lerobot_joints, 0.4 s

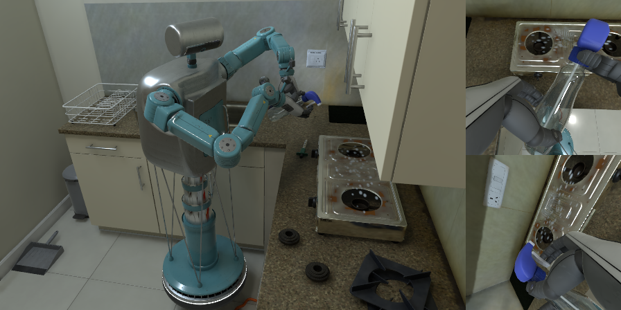R joints 72 10 -63 109 40 -66 172, 472 161 1207, 20 98 0, 57 -12 -81, 46, tips 17 18 124, 20 78 125, 4 80 125. L joints -42 115 58 129 106 -68 115, 374 191 1149, -19 -69 -70, -57 -50 65, 53, tips 16 -12 124, 21 -79 125, 4 -80 126. Torso joints 368. Base. Camera 851 -1206 1762, -41 77 -50, 89 45 -4
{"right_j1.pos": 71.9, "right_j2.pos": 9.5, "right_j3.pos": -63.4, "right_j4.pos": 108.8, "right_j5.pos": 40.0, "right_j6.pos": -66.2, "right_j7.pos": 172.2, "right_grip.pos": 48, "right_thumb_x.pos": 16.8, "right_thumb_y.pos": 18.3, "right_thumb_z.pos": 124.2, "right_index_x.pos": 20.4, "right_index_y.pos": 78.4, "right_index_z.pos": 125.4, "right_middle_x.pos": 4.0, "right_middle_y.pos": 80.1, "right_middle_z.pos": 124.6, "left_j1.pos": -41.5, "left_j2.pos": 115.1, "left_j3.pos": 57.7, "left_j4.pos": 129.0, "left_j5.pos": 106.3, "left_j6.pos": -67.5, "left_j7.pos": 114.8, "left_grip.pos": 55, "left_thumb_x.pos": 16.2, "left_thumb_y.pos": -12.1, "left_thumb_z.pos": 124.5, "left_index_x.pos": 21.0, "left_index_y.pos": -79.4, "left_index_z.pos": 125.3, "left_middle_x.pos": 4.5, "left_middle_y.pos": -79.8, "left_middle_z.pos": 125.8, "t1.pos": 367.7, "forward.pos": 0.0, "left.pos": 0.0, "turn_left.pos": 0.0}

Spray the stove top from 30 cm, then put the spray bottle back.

{"right_j1.pos": 71.8, "right_j2.pos": 10.0, "right_j3.pos": -63.2, "right_j4.pos": 109.0, "right_j5.pos": 40.2, "right_j6.pos": -66.3, "right_j7.pos": 172.0, "right_grip.pos": 25, "right_thumb_x.pos": 16.7, "right_thumb_y.pos": 50.3, "right_thumb_z.pos": 114.6, "right_index_x.pos": 20.2, "right_index_y.pos": 51.4, "right_index_z.pos": 118.3, "right_middle_x.pos": 4.0, "right_middle_y.pos": 66.5, "right_middle_z.pos": 122.4, "left_j1.pos": -41.7, "left_j2.pos": 115.7, "left_j3.pos": 57.8, "left_j4.pos": 128.8, "left_j5.pos": 106.3, "left_j6.pos": -67.1, "left_j7.pos": 115.1, "left_grip.pos": 39, "left_thumb_x.pos": 18.3, "left_thumb_y.pos": -38.9, "left_thumb_z.pos": 119.4, "left_index_x.pos": 20.2, "left_index_y.pos": -60.7, "left_index_z.pos": 121.5, "left_middle_x.pos": 4.0, "left_middle_y.pos": -70.2, "left_middle_z.pos": 123.9, "t1.pos": 367.8, "forward.pos": 0.0, "left.pos": -0.2, "turn_left.pos": 0.0}
